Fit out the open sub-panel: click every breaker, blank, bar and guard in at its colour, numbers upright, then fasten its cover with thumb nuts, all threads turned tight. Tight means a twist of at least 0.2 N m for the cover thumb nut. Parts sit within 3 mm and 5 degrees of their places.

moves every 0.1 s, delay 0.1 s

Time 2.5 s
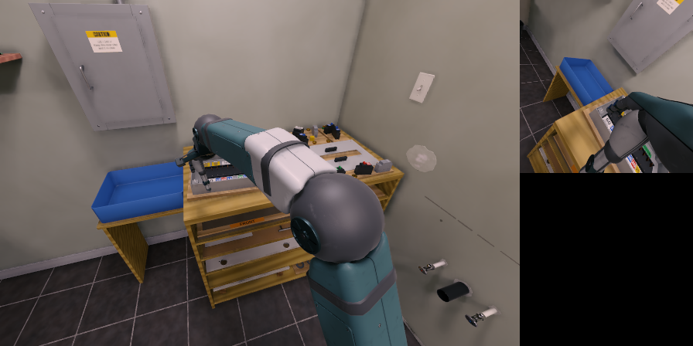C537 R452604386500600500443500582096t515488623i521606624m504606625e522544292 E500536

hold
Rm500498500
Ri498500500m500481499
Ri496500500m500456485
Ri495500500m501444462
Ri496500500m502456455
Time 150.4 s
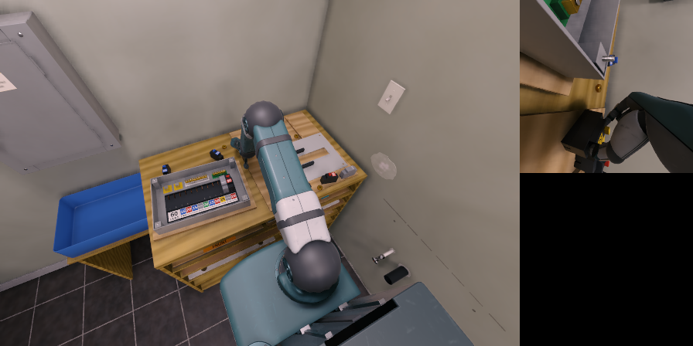C554 R479700444534569564412500547026t515518624i515574626m506544566e502586355 E476554

R501505503488509508500m500501498
R501504505481515512500
R502502506478520515500
R503503505479523517500t505511499m500501498
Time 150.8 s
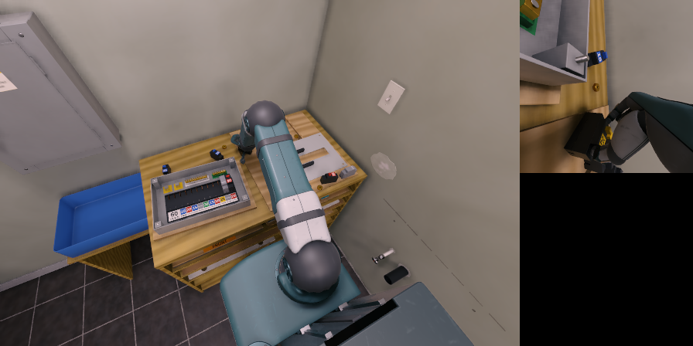C554 R479701446532584544420499560026t512518624i514574625m506544564e503586356 E476554

R503504505482525518500
R504504503484527518500
R505505502486528519500
R506505502489529519500t507511499i501490498
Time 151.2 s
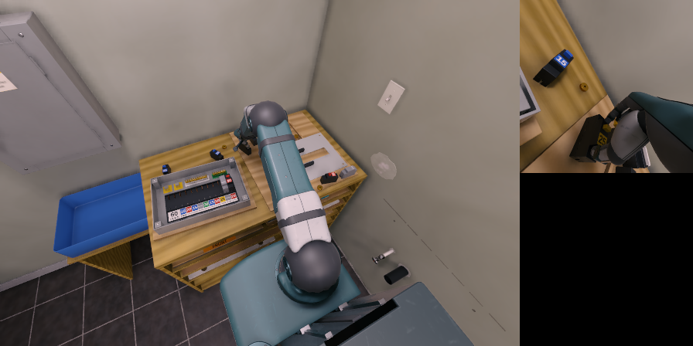C554 R479700446520597516443498582027t512518624i515574625m506545562e505587357 E476554

R506506501491529520500
R506506500493529520500
R505506499496529521500
R505506498498527520500
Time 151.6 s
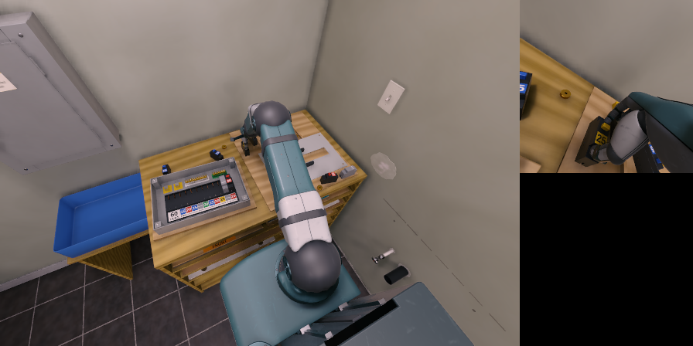C554 R480700447492600499486499599027t513518624i515574625m506545562e507588357 E476554

R504506498500521516500
R503506498501514512500t504509499i501492499
R501503499501508507500t501503500i500498500
R500501499t499499500i500501500
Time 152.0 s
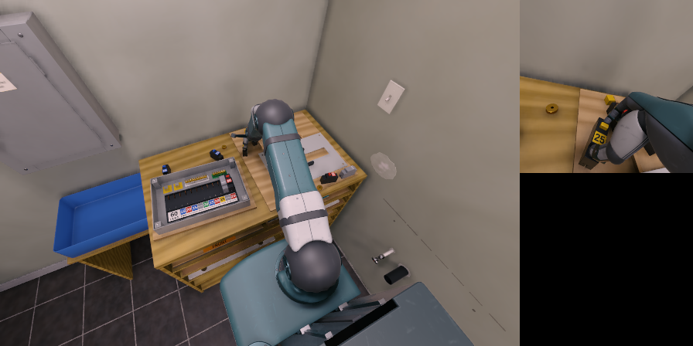C554 R480700446473596503512500599027t514518624i515574625m506545562e509586357 E476554

R500500500t499497500i500503500
R500500500500499499500t499497500i500503500
R498499501500492493500
R496499501499486489500t501506500i500495500m500498512
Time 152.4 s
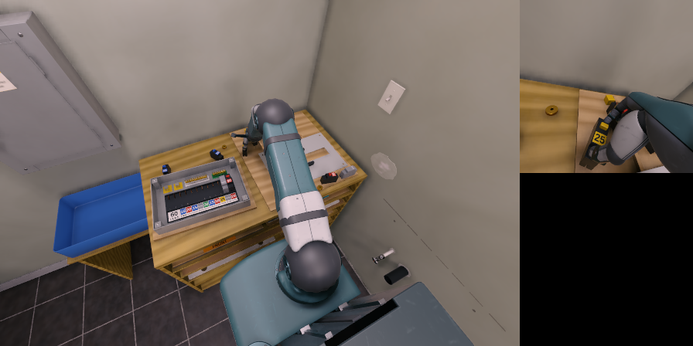C554 R480700446472596504513500599031t514515624i515577625m506545562e509586357 E476554

R497499501499489491500t501506500i500495500
Ri500495500
Rt501502500i501497500
Rt501506499i501493499m500501499
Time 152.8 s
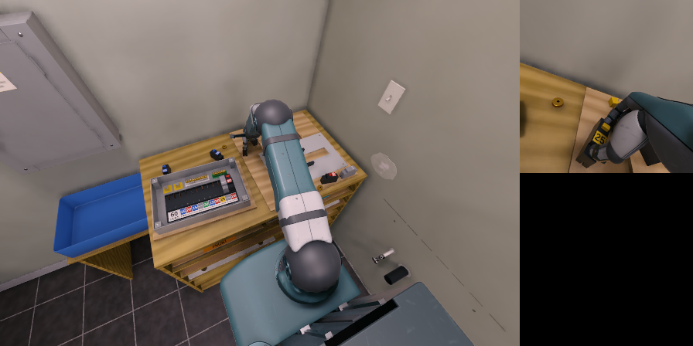C554 R480700446482598500500500600027t514517625i515575626m506543573e508586357 E476554

Rt501510498i501489498m500500497
R500499500t501511498i501489498
R500493500t500512498i501489498m500500497
R500486500m500500497
R500482499m500500497
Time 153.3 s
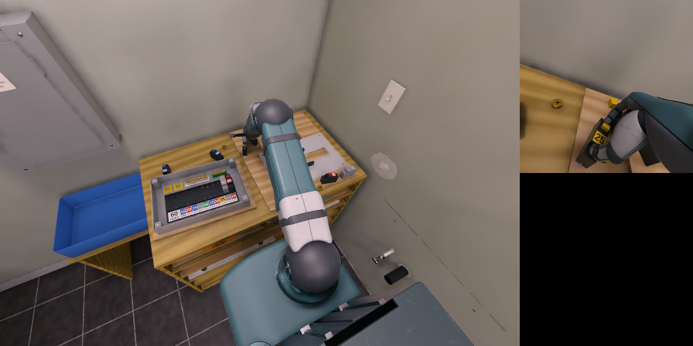C554 R480698446482598500500500600026t515518624i515574625m506543570e508586357 E476554

R500482499m500500497
R500488500
Rm500500497
hold
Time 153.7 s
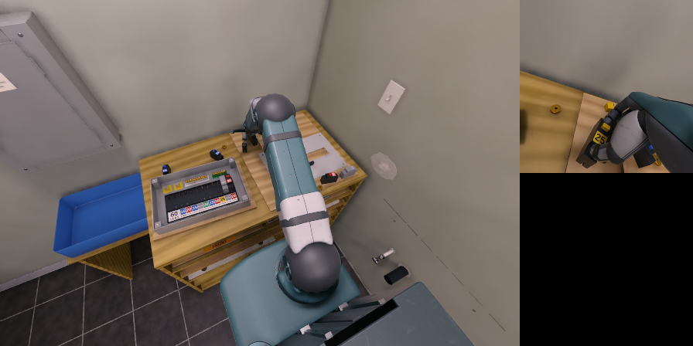C554 R480692446481598500500500600026t514518624i515574625m506544567e509581355 E476554

Rm500500497
R500498499
R499492498
R497484494500499500500m500501499
R492474482500498500500
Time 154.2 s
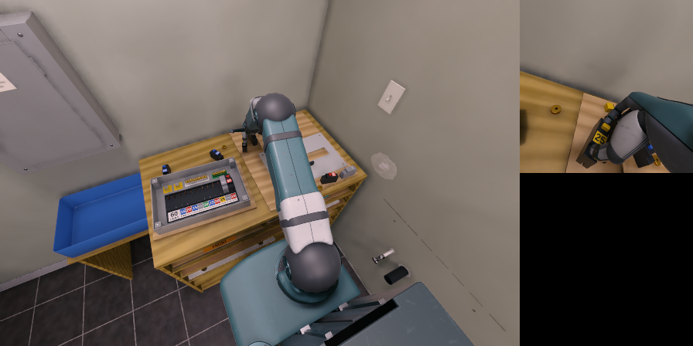C554 R480692446481598500500500600026t514518624i515574625m506544564e509580354 E476554

R486467469500497500500
R481467456500495500500
R477472448500494500500
R475475445499493500500
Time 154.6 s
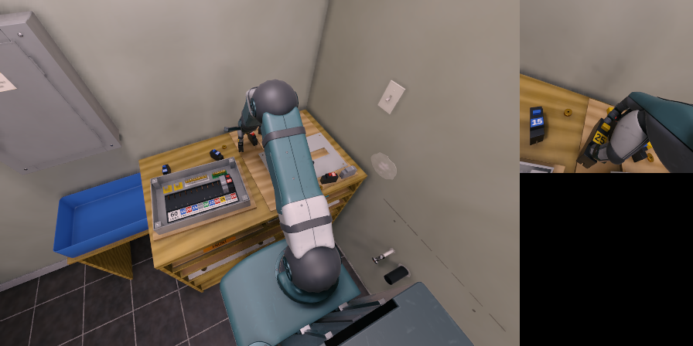C554 R475679434481598499495500600026t514518624i515574625m506544563e507566346 E476554

R473476444499492500500
R473476443499492500500
R473477442499491500500
R472482441499490500500
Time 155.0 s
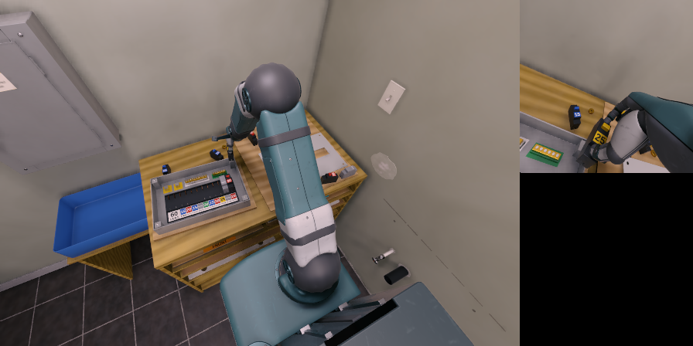C554 R465669411481598498485499599026t514518624i515574625m506544563e505551331 E476554

R472491442499490500500
R475513450499491500500
R479535460499493500500
R486549476499495500500
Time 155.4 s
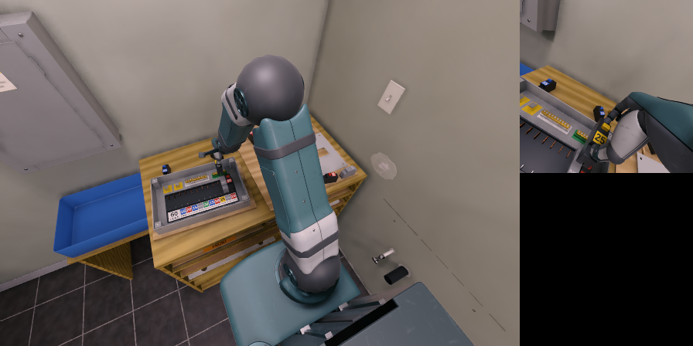C554 R455666388482598495471500596026t514518624i515574625m506544563e503544320 E476554

R493550489
R497539496
R499524499
R500510500
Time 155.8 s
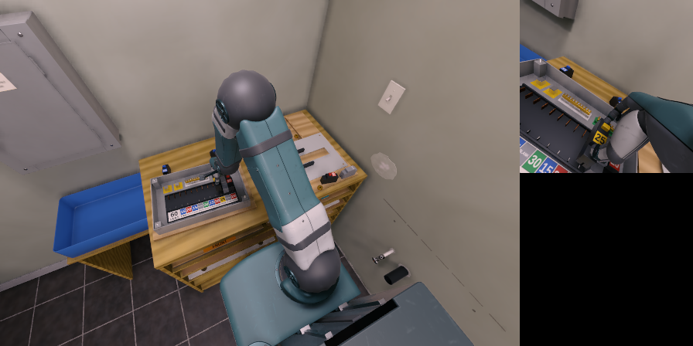C554 R451686381482598493467501594026t514518624i515574625m506544563e494554329 E476554

hold
hold
R502504500
R504509501
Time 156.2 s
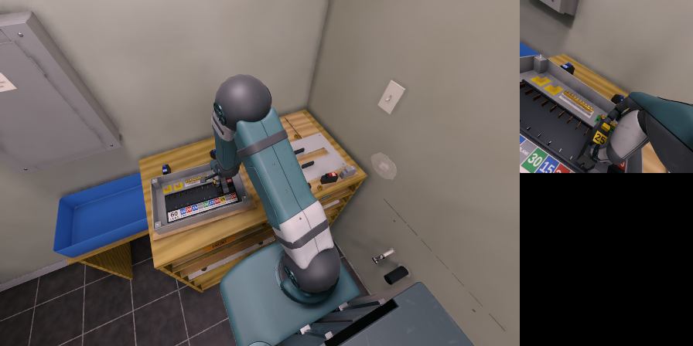C554 R451689381482598493467500594026t514518624i515574625m506544563e493556330 E476554

R503511501
R501511501
R500507500501500501500t502511499m500501499
hold
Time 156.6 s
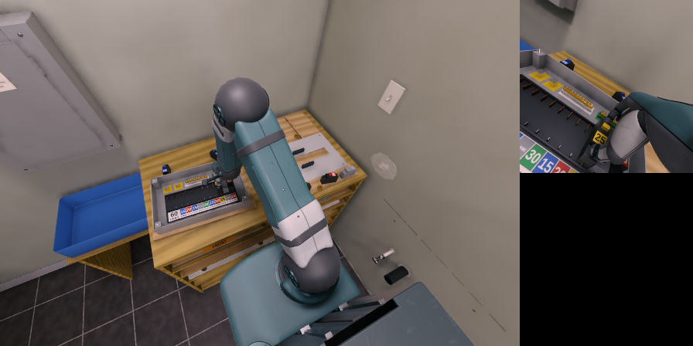C554 R452693382482598493467500594026t514518624i515574625m506544563e492559333 E476554

R501502500500500500500
hold
R500503500
R500506500
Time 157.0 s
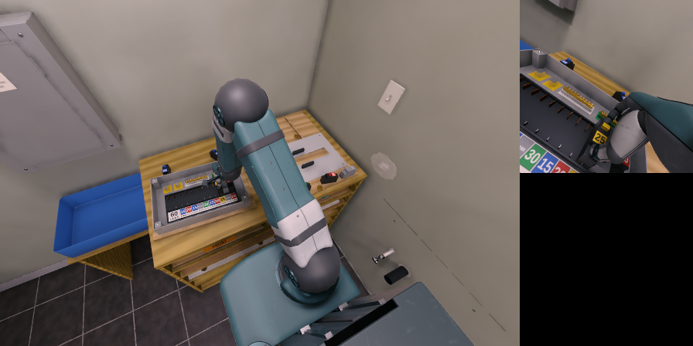C554 R452693382482598494467500594026t514518624i515574625m506545562e491560333 E476554

R501510500
R501513500
R500515500
hold
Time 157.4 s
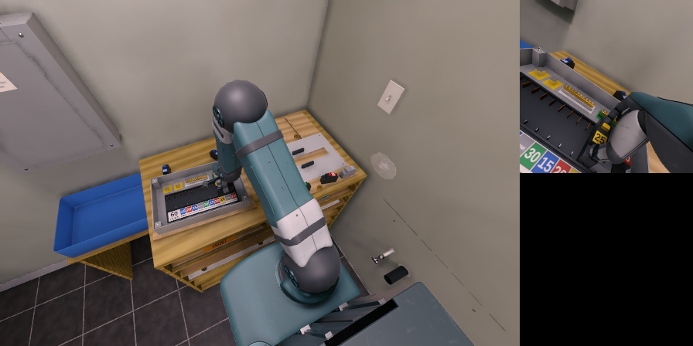C554 R452695382481598495467499595027t515518624i515574625m506545562e491561335 E476554

hold
R501507500
R501503500
R501502500
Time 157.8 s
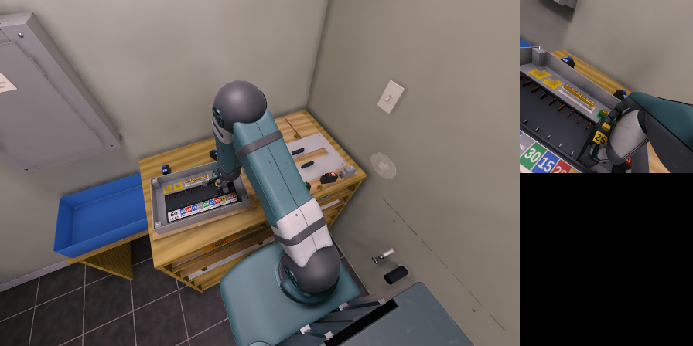C554 R452695382482598493467500595027t514518624i515574625m506545562e491561335 E476554

R501501499
hold
R500501500
hold
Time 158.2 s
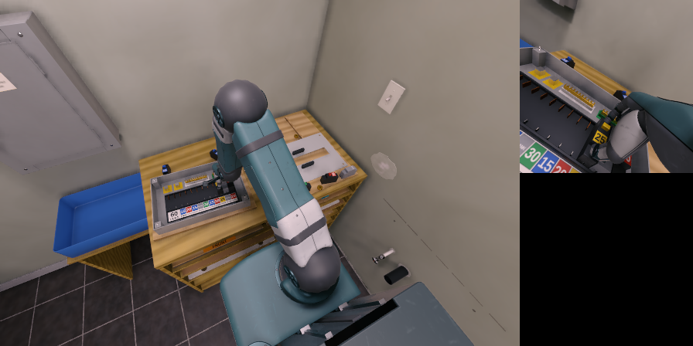C554 R452694382482598494467500595026t515519624i515574625m506545562e491561334 E476554

hold
Rt501506499i501494499
Rt500501500i500500501
Rt500498500i500502500
Rt500496500i500504500
Rt500493500i500506499m500499503
Rt501493500i500506500m500498507
Rt501493500i500503500m500498507
Rm500499507
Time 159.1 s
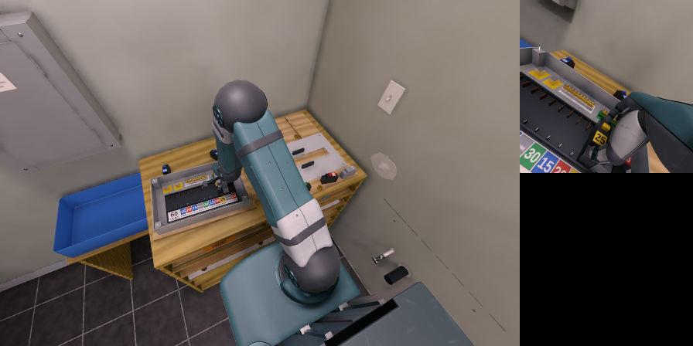C554 R452695382482598494467500595032t514515624i515580625m506545564e491561334 E476554

Rm500500505
R500501500t500499500m500500504
Rt500502500
hold
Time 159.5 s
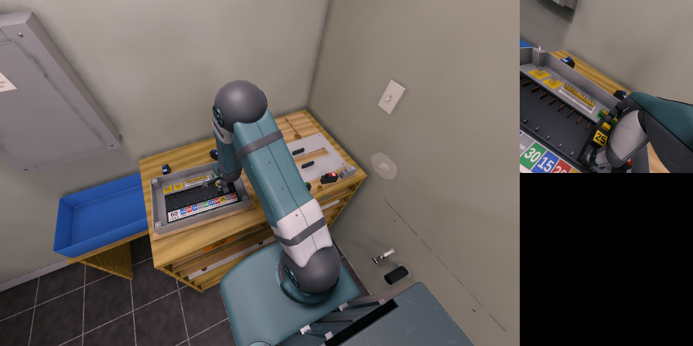C554 R452695382482598494467500595038t515509624i515582625m506543572e491561334 E476554

Rm500500501
R500496500
R500488500t500501500
R497482511502497497500i500501500
R493482529506490493500
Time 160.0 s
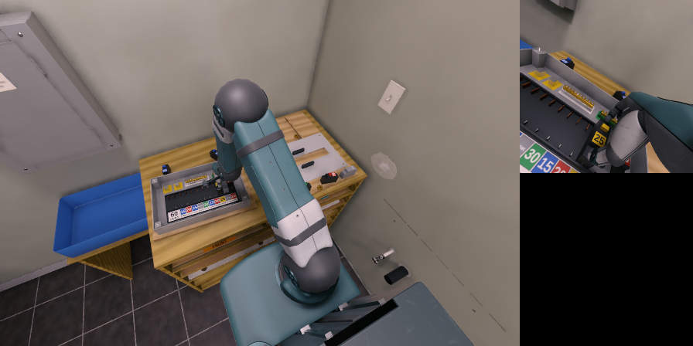C554 R452693382482598494467500595036t515511624i515582625m506543574e492559333 E476554

R488487547509484488500
R485495559511480485500
R484500565513477483500
R484501566514476483500
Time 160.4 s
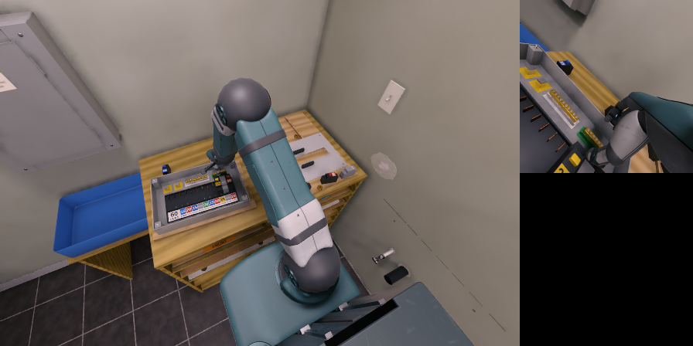C554 R449687396494600501452496587036t515512624i515582625m506543574e492561335 E476554

R486505564514477483500
R487512559513479484500
R490517544510484488500
R494519524506491494500
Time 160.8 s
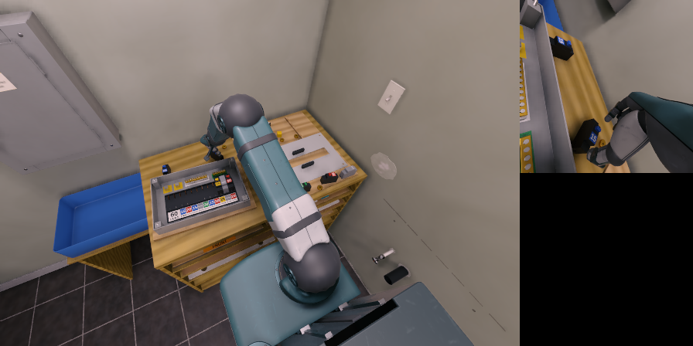C554 R443690427518595524422498563036t515512624i515582625m506543574e489577345 E476554

R498514509503497498500
R500507502
hold
hold
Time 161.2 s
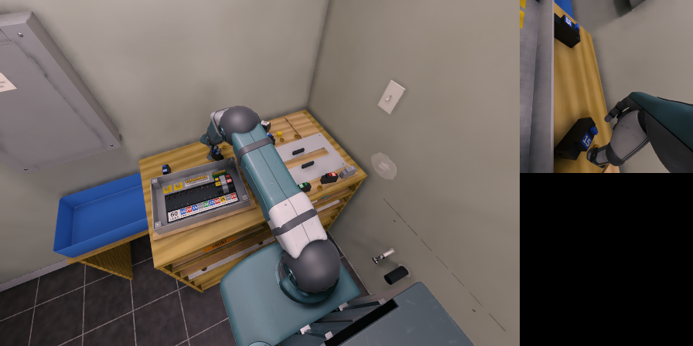C554 R441695434521593531417500556036t515512624i515582625m506543574e488585348 E476554

hold
R501507499
R501514498
R501517498
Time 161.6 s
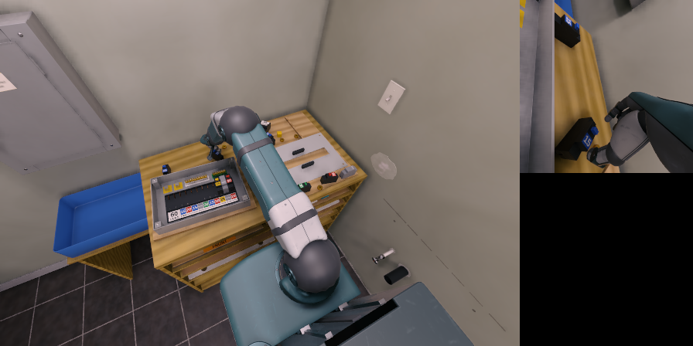C554 R441696434521593531417500556036t515512624i515582625m506543574e488585349 E476554

R501514499
R500508500
hold
hold
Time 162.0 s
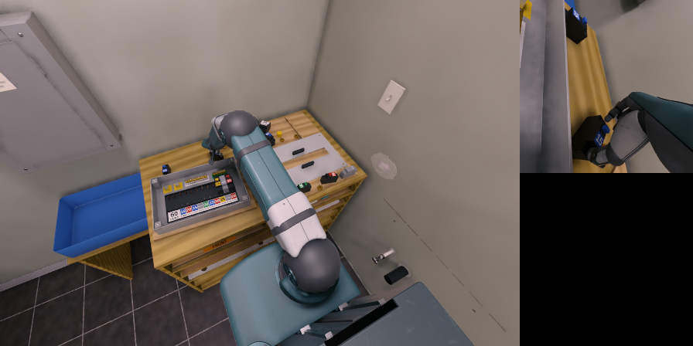C554 R442702433521593531417500556036t515512624i515582625m506543574e487589350 E476554

Rt500505500i500495500
hold
Ri500495500
Rt500504500i500495500
Rt500499500i500495500
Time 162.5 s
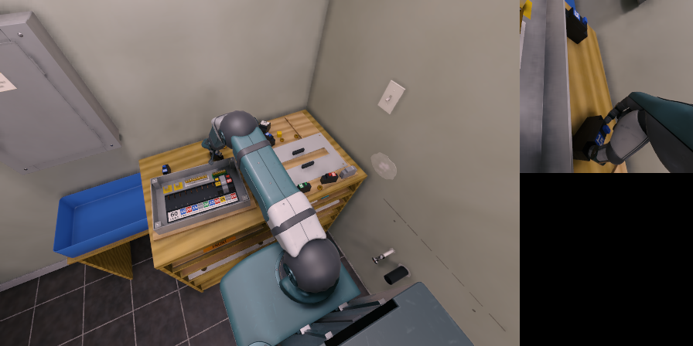C554 R442702433521593531417500556030t515515624i515578625m506543574e487589350 E476554

Ri500495500
Rt500501500i500499500
Rt500507499i501495499m500500499
Rt500511499i501492499m500500497
Rt500511498i501490498
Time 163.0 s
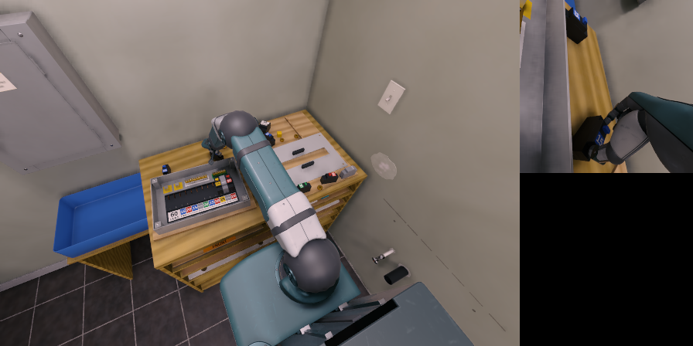C554 R442702433521593531417500556027t515516624i515574625m506543574e487589350 E476554

Rt501511498i501489498m500500497
Rm500500497
Rt501511499m500500497
Rm500500497
hold
R500500500499501500500m500500497
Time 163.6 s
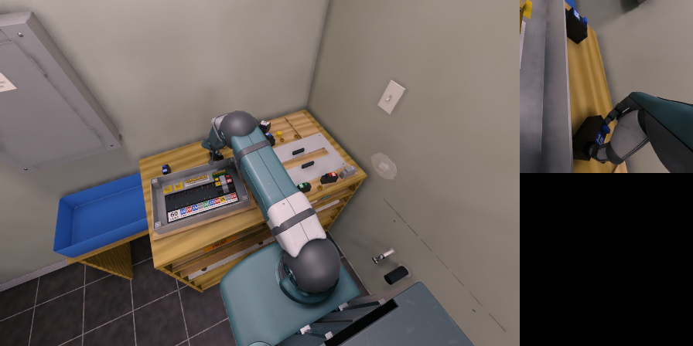C554 R442702433521593531417500556026t516517624i515573625m506543568e487589350 E476554

R500504500498502501500
R500507501497505503500
R501507502492512507500m500501497
R502506504487520511500
